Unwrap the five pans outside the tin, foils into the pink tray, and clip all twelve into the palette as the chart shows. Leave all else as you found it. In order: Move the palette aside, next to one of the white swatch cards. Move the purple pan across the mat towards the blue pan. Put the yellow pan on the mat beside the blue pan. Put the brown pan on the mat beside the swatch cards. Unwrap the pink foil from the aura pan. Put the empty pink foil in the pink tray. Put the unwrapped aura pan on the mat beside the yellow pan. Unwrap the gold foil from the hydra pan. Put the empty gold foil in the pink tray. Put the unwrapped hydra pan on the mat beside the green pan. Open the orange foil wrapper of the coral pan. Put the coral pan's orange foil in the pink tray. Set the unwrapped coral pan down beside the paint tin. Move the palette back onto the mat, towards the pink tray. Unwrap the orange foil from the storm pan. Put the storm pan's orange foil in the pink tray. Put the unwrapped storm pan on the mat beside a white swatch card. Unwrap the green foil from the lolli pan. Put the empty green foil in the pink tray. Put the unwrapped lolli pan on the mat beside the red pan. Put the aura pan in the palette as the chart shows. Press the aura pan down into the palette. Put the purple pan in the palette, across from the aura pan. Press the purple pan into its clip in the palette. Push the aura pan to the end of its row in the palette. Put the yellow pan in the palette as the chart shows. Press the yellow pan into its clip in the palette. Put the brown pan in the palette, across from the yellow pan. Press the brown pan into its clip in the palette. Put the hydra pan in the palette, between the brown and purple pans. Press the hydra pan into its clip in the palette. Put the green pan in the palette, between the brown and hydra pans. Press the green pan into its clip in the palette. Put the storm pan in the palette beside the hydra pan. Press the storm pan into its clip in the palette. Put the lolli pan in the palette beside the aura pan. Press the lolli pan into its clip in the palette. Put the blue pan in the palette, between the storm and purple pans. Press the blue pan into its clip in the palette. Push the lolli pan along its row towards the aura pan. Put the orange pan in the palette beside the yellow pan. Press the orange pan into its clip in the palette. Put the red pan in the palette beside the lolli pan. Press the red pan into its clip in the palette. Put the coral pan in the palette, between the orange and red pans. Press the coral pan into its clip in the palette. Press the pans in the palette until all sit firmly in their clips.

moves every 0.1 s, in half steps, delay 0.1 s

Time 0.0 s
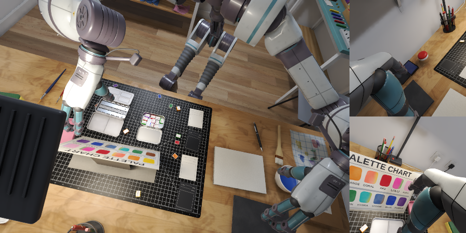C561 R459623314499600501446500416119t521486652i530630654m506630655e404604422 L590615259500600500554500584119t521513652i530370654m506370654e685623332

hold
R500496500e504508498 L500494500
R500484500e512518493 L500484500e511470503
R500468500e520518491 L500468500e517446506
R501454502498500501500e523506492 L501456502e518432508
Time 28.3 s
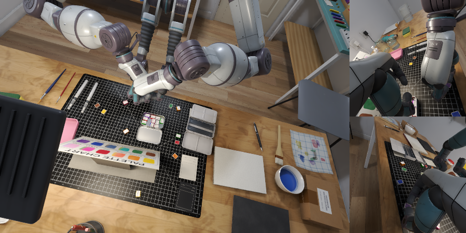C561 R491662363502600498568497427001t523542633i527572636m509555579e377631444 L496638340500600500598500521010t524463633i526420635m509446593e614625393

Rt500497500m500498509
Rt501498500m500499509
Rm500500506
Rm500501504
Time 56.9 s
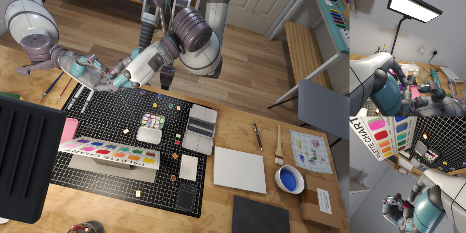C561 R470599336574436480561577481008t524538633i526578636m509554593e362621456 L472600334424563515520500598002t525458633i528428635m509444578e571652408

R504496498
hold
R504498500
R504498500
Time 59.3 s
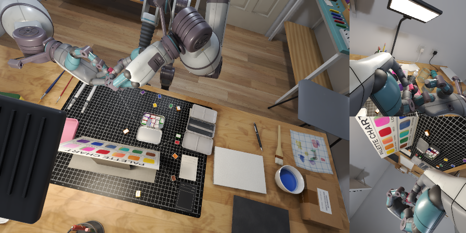C561 R468593337574436479561577481008t524538633i526578635m509554593e359617457 L472600334424563515520500598002t525458633i528428635m509444578e571652408

R498512501
R510526497
R523534492
R531540490
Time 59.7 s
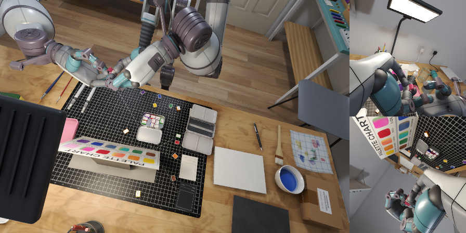C561 R469596337574436480561577481008t524538633i526578635m509554593e360618457 L472600334424563515520500598002t525458633i528428635m509444578e571652408

R531538490
R519524494
hold
R500500500
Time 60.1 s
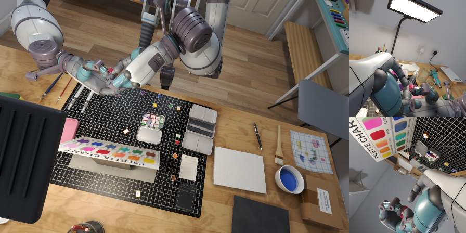C561 R474602335574435480562576481008t524538633i526578635m509554593e364623455 L472600334424563515520500598002t525458633i528428635m509444578e571652408

hold
hold
R501498497500502500500
R503494496500504500500
R504494498
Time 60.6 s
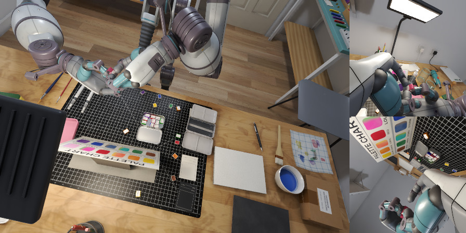C561 R474601335574436479561576480008t524538633i526578635m509554593e364623455 L472600334424563515520500598002t525458633i528428635m509444578e571652408

R503496501
R502500499
R504502498
R505506497
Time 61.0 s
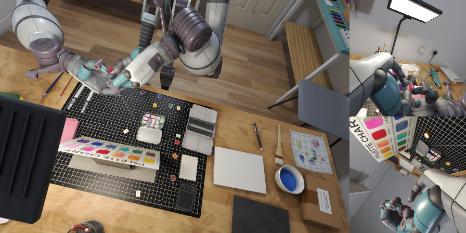C561 R475601334573436478561576480008t524538633i526578635m509554593e364623454 L472600334424563515520500598002t525458633i528428635m509444578e571652408

R508510498
R510514497t500499500
R511514496
R511516496
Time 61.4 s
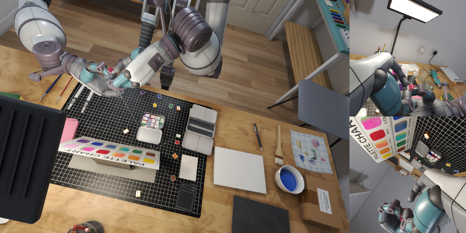C561 R476603334573436478561576480008t524538633i526578635m509554593e366624454 L472600334424563515520500598002t525458633i528428635m509444578e571652408

R511516496501500502500
R512512498t500501500
R508508498
R500504500
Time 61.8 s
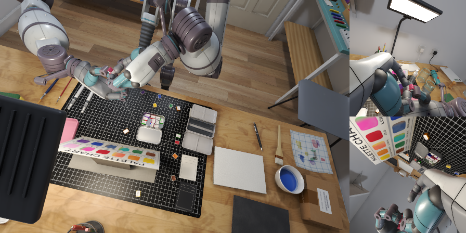C561 R479606333574436478561577480009t524537633i526578635m509554593e367626453 L472600334424563515520500598002t525458633i528428635m509444578e571652408

R489500504
R481488506
R477476508e480480509
R476468511e477476508
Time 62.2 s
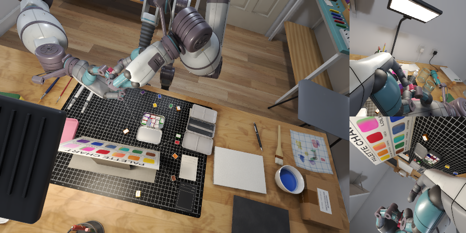C561 R476605334574436478561577480008t524538633i526578635m509554593e366625454 L472600334424563515520500598002t525458633i528428635m509444578e571652408

R479470512e480480509
R489482506e489490504
R502488499e498498496
R508492498e503500494
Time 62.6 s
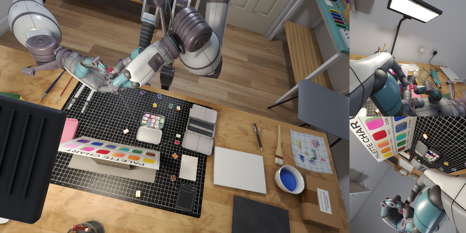C561 R473600336574436478560577480008t524538633i526578635m509554593e362621456 L472600334424563515520500598002t525458633i528428635m509444578e571652408

R508494498e502500495
R506494499e502500495
R506496499e502500495
Re501498497
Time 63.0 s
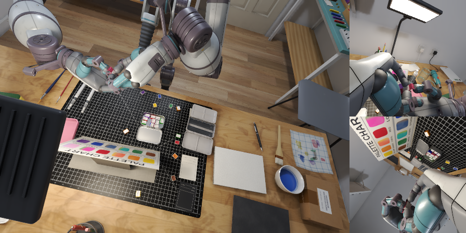C561 R475598335574436478561577480008t524538633i526578635m509554593e363621454 L472600334424563515520500598002t525458633i528428635m509444578e571652408

hold
hold
hold
Rt500503500i501496500
Rt500504500i501495500
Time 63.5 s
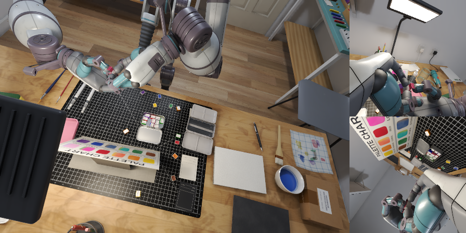C561 R475598335574436478561577480008t524538633i526578635m509554593e363621454 L472600334424563515520500598002t525458633i528428635m509444578e571652408

Rt500504500i501495500
Rt500503500i499500500
Rt500499500i500498499
Rt500502498i500496498m500500498
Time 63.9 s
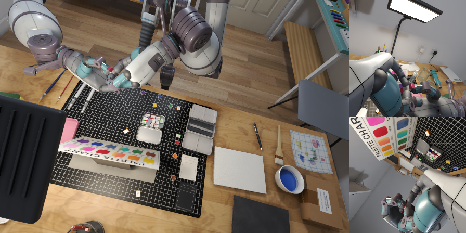C561 R475598335574436478561577480003t524542634i526576636m509554593e363621454 L472600334424563515520500598002t525458633i528428635m509444578e571652408

Rt500504497i501493496m500499496
Rt500505497
Rt500506498i501492497m500500496
R496502500m500500496
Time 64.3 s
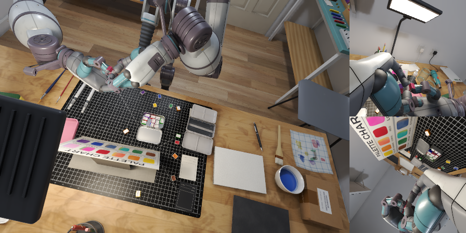C561 R475598335574436478561577480002t524541633i527575635m509553589e363621454 L472600334424563515520500598002t525458633i528428635m509444578e571652408

R494504501t501506498m500500496
R490508503m500500496
R489510504m500500496
R484514504
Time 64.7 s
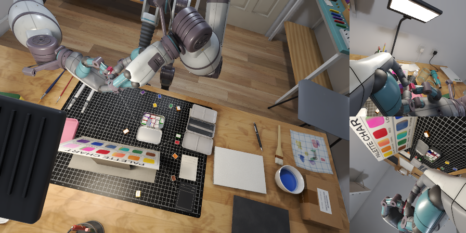C561 R474599335574436478561577480002t524541633i527574636m509554584e363621455 L472600334424563515520500598002t525458633i528428635m509444578e571652408

R486512503m500500497
hold
Rm500501498
hold
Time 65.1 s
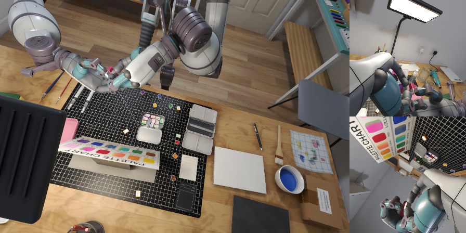C561 R471601336574436478561577480003t524541633i527574636m509554580e362621457 L472600334424563515520500598002t525458633i528428635m509444578e571652408

hold
R491508509m500501499
R484516520 Lt502492497i501510495
R484518541 L505496497498502496500
R489512559 L507494492497506490500
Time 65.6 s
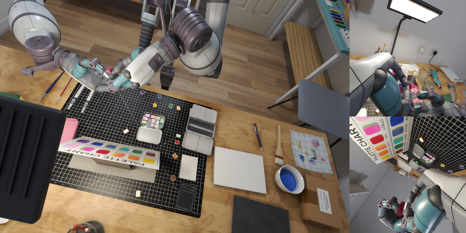C561 R469603339574436478561577480003t524541633i527574636m509555579e362622459 L472600334424563516520500598002t525459633i527428635m509444578e571652408

R493508575 L487516484492508482500
R493510579e474484569 L459544479489512476500
R494510572e477484563 L439564477486514471500
R494508560 L431570474484516470500
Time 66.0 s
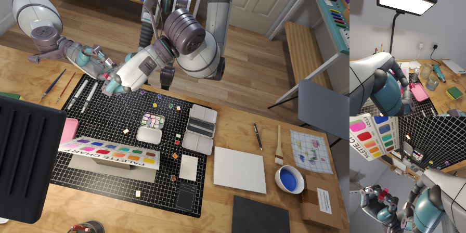C561 R468605354574436478560577480003t524541633i527574636m509556579e357619472 L468605331434574517527503596002t525459633i527428635m509444578e572648402

R497504545 L427574472483516468500
R497504531 L428576473483516468500
R498502517 L428574473483516468500
L428574473483516468500
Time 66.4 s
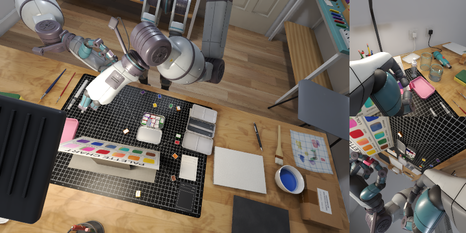C561 R467606362574436478561577480003t524541633i527574636m509556579e355617481 L454621325455588514539506592002t525459633i527428635m509444578e567644394

L426574474483516468500
L426576474483516468500e455472461
L426576474483516468500e469454444
L432572476484514470500e468454447
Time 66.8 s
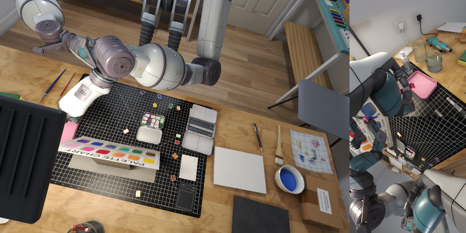C561 R467606363574436478561577480003t524541633i527574636m509556579e355617482 L439637319477597507552506585002t525459633i527428635m509444578e559639386

L447568479486512475500e464470467
L459564488488510482500e468486488
R500500500 L478550494491508489500e492486486
L490536499494504494500e513482482
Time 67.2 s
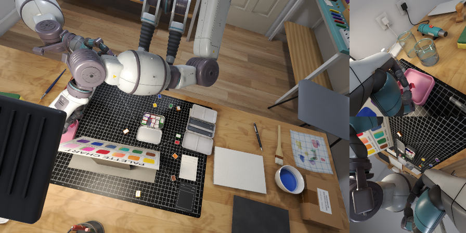C561 R467606362574436478561577480003t524541633i527574636m509556579e355617482 L429651315495600499560504580002t525459633i527428635m509444578e552632378

L501520497e516486484
hold
hold
hold
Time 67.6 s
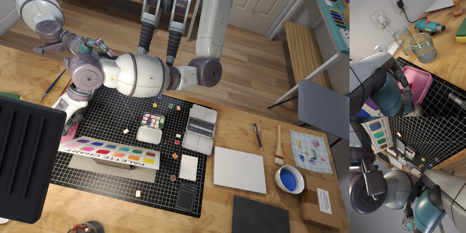C561 R467606362574436478561577480003t524541633i527574636m509556579e355617482 L429655315496600498560504580002t525459633i527428635m509444578e553629375

hold
Lt500494498i501507497
Lt500498499i500502499
Lt500501500i500499500
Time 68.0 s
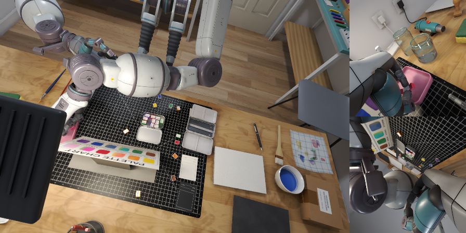C561 R467606362574436478561577480003t524541633i527574636m509556579e355617482 L429655315496600498560504580002t525459633i527428635m509444578e553629375

hold
Lt500501500i500499500
Lt500501500i500499500
Lt500503500i499497500
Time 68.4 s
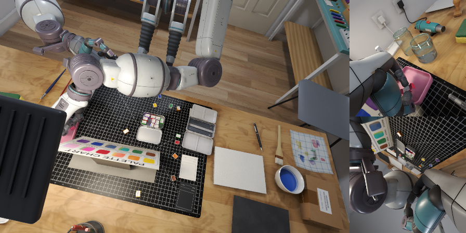C561 R467606362574436478561577480003t524541633i527574636m509556579e355617482 L429655315496600498560504580005t525461633i527427635m509444578e553629375

Lt500506500i499493499m500501504
Lt499504500i499494500m500501507
Lt499501500m500500507
L500498500m500500508
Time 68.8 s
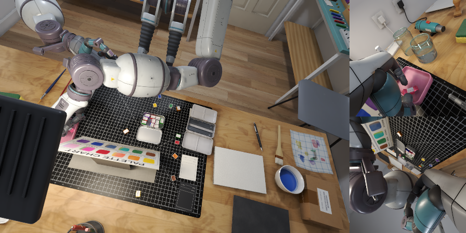C561 R467606362574436478561577480003t524541633i527574636m509556579e355617482 L429655315496600498560504580012t525465633i526420635m509445584e553629375

L500482500501500502500m500500507
L503464501503498505500m500501506
L519448505507494512500
L536442512510490518500
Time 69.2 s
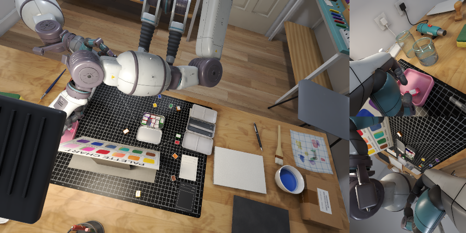C561 R467606362574436478561577480003t524541633i527574636m509556579e355617482 L429650315494600499560504580011t524464633i526420635m509446592e553629375

L555436517514488525500
L563430523515486528500
L567428522516486530500
L568428524516486530500e564516529
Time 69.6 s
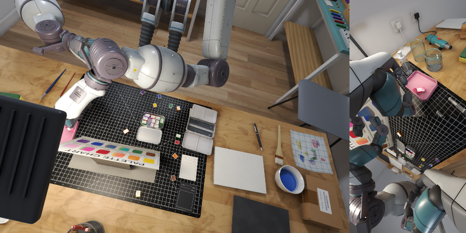C561 R467606362574436478561577480003t524541633i527574636m509556579e355617482 L440636319476597507551507586011t524464633i526420635m509446592e563632378

L568430524516484530500e563516531
R501500497 L568430524516484530500
R506496485 L568432524516486530500
R509490467 L566430525516486530500
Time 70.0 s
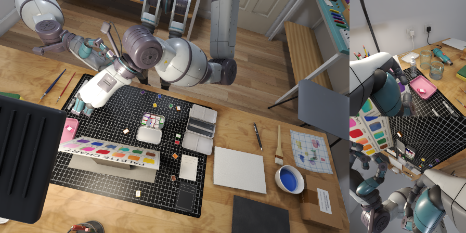C561 R467606362574436478561577480003t524541633i527574636m509556579e355617482 L453621325455588513540507592011t524464633i526420635m509446592e576636385

R515484448 L568430524516486530500
R517482436 L568432524516486530500
R521478427 L566434525516486530500
R521478422 L559440524515486528500
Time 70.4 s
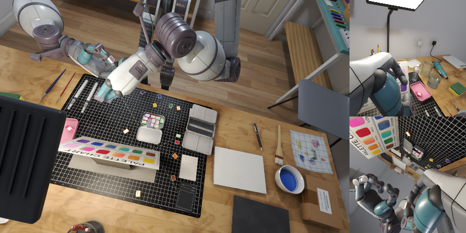C561 R470603351574436478561577480003t524541633i527574636m509556579e357619472 L467606330436575516529504596011t524464633i526420635m509446592e585639393

R520478429 L538460520512490521500
R516482443e514500442 L514482517508494514500
R511488457e509496458 L492500511505496509500
R505494472e505496472 L483510507
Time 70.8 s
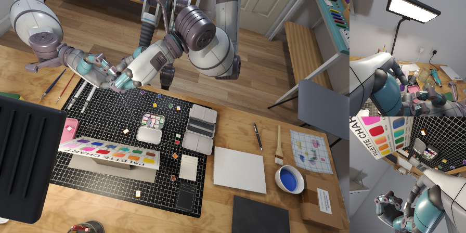C561 R475599338574436479561577480003t524541633i527574636m509556579e362621458 L473598334425564516522501598011t524464633i526420635m509446592e589643400

R502496487 L486510503
R502500495
hold
hold
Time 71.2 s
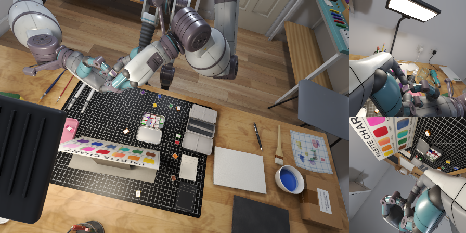C561 R475598335574436478561577480003t524541633i527574636m509556579e363621454 L471600334424563516521500598011t524464633i526420635m509446592e588644402

Lt500499500i500502500
Lt500495500i501505500
hold
Li501505500
Lt500498500i500505500
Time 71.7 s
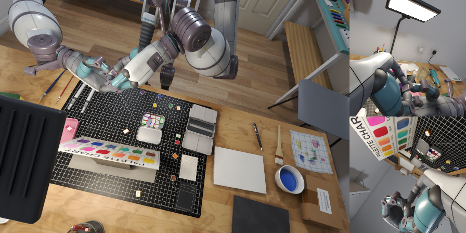C561 R475598335574436478561577480003t524541633i527574636m509556579e363621454 L471600334424563516521500598005t524461633i527424635m509446592e588644402

Lt500498500i500505500
Lt500497500i500499500
Lt500500499
Lt500499499i500503498
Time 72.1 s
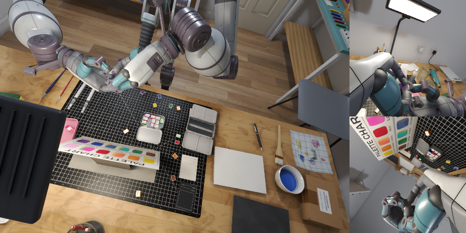C561 R475598335574436478561577480003t524541633i527574636m509556579e363621454 L471600334424563516521500598002t524458634i527426636m509446592e588644401

Lt500498498i501507497m500500497
Lt500496498i501508497m500501496
hold
Lm500500496
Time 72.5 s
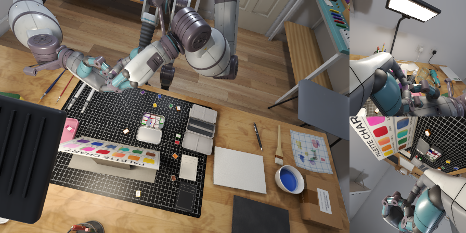C561 R475598335574436478561577480003t524541633i527574636m509556579e363621454 L471600334424563516521500598000t524458632i527428635m509447589e588644402

Lt501496499m500500496
Lm500500496
Rt501505498i501495498 Lm500500496
Rt500502499i500498499
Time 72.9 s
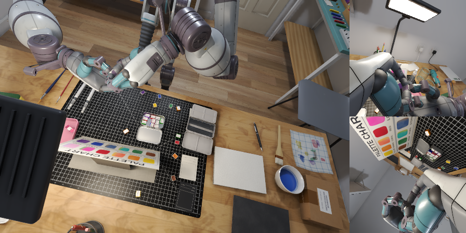C561 R475598335574436478561577480003t524541633i527574636m509556579e363621454 L471600334424563516521500598000t524457633i527428635m509447585e587644401

Rt500499500i500501500 Lt501496498m500500496
R500500500
Rt500499500i500501500
Rt500498500i500501500 Lm500498498
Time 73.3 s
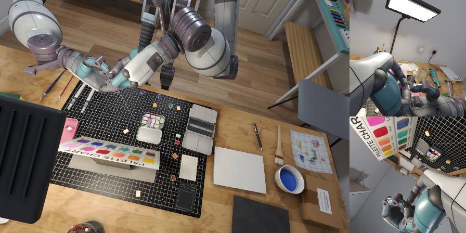C561 R475598335574436478561577480005t524540633i527575636m509556579e363621454 L471600334424563516521500598000t524458632i527428635m509447580e588644402

Rt500496500i499503500
hold
Rt501499500i500503499m500499506
Rm500498509
R498502501m500498509 L502498499
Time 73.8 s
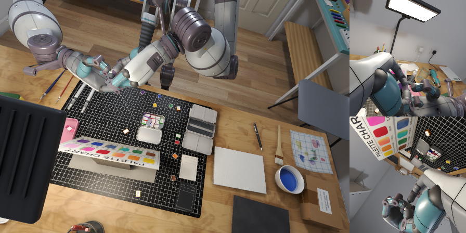C561 R475598335574436478561577480010t524537633i526578636m509555580e363621454 L471600335424563516521500598001t524458632i527428635m509445579e588644402

R490508503m500500507 L516490496498502496500
R479516507m500501505 L529484495497506490500
R473518517 L533506502493508483500
R472516524 L530538513490512478500
